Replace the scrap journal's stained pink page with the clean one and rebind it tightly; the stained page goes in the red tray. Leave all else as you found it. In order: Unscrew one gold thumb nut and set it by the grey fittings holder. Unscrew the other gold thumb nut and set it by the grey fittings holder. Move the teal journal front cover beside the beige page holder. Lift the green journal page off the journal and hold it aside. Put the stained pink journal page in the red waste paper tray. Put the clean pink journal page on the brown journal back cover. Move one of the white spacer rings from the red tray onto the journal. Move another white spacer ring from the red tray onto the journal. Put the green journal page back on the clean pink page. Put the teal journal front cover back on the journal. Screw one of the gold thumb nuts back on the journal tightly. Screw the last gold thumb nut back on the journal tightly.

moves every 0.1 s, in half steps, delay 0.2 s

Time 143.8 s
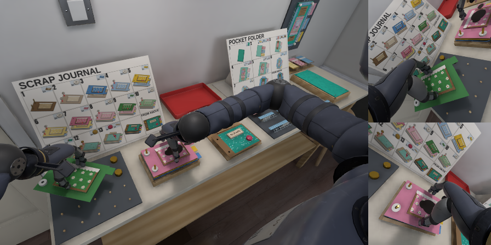C544 R496631355500600501458499591077t515500625i524592625m506592625r490540566l478539560e577585374 L430625326500600500492500400057t514489625i524419626m507415625r490457556l478459551e421578222

Ri500495500m500495500
Rt500503500i500495500m500495500
Rt500497500i500495500m500495500
Ri500495500m500500499
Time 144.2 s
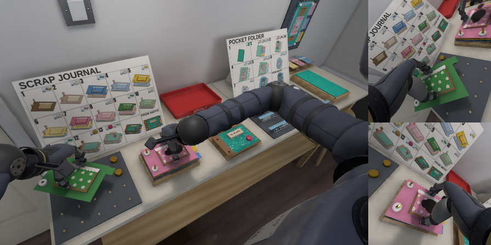C544 R496633355500600501458499591069t515502625i524586625m506587626r490540566l478539560e577586374 L430625326500600500492500400057t514489625i524419626m507415625r490457556l478459551e421578222

Ri500495500m500501500
Rt500498500i500495500
Ri500495500
Rt500498500i500495500
Ri500495500
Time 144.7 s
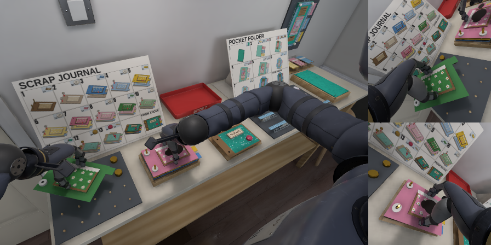C544 R496633356500600501458499591071t515498625i524581625m506588625r490540566l478539560e577586374 L430625326500600500492500400057t514489625i524419626m507415625r490457556l478459551e421578223

Ri500495500
Rt500499500i500495500
R502502498500500500500t500499500i500495500
Rt500503501i500497500m500498500
Rt501516502i499492499m500492499r500500498l501500498
Rt501527501i498487498m500487498r500500497l501500497
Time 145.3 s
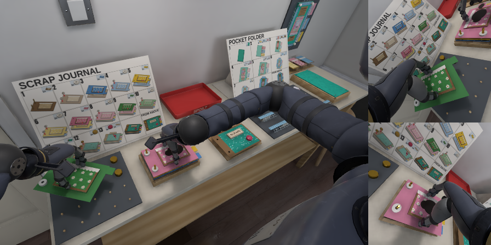C544 R496632356499600501458498591072t515496625i524578626m506588626r490540566l478539560e577586374 L430625326500600500492500400057t514489625i524419626m507415625r490457556l478459551e421578223

Rt501528499i498485497m500487497r500500497
Rm500491498r500500497l501500497
Rm499491498r500500497
Rl500500498
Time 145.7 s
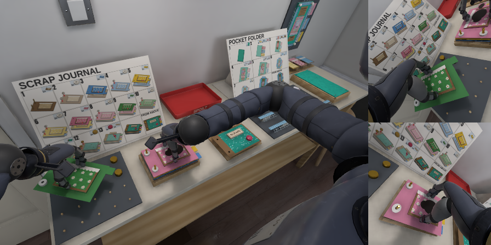C544 R496632356499600501458499591056t515508626i524577626m507582625r490540563l479539557e577586374 L430625326500600500492500400057t514489625i524419626m507415625r490457556l478459551e421578222

Rr500500497l500500498
Rl500500498
hold
Rm500491498r500501498l500501498
hold
R500500500
Rr500501499l500501499
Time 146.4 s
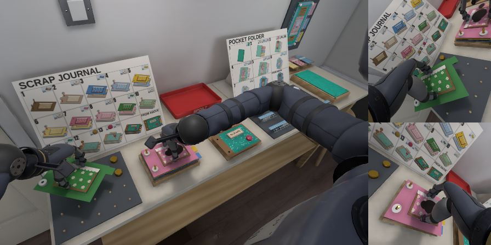C544 R496632356499600501458499591056t514508626i524577626m506582625r490540558l479540552e577586374 L430625326500600500492500400057t514489625i524419626m507415625r490457556l478459551e421578222

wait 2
Rr499501499l500501499
Rt501515500i499491499m500495499r499501501l500500501
Rt501502500i500505501m500505501r500500504
Rt501492499i500517500m500513501r500499508l501498505
Rt501488498i500519499m500515500l501498507
Rt501486498i500517499
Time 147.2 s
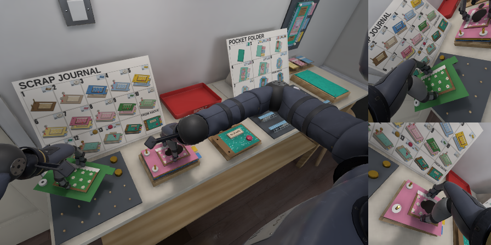C544 R496632355500600501458499591057t514509626i523579626m506583625r490542559l478541552e577586374 L430625326500600500492500400057t514489625i524419626m507415625r490457556l478459551e421578223

Rt500489498i500506499r500500502l500499504
Rt500497499i500501500m500501500r500500502
Rt500501500i500498500
Rt500503501r500499501
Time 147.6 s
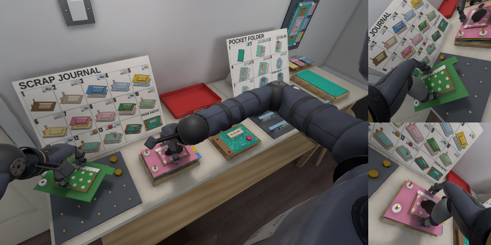C544 R496632356500600501458499591088t515494624i524598625m506597625r490541565l479539559e577586374 L430625326500600500492500400057t514489625i524419626m507415625r490457556l478459551e421578222

hold
hold
hold
R502498500
